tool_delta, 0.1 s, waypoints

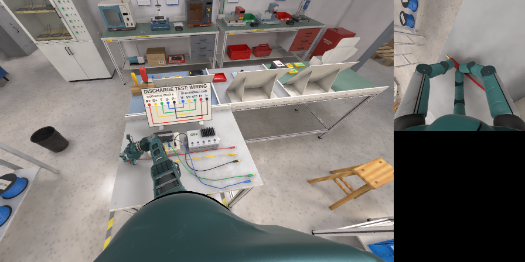R -403 770 372, -54 84 -8, 83 54 13, 8, tips 0 -21 153, 7 4 148, -7 4 148. Base. Camera 791, 0 79 61, 100 0 0

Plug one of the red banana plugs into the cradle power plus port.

R499483474499500500492t500501500i494496497m506496497 B500500500
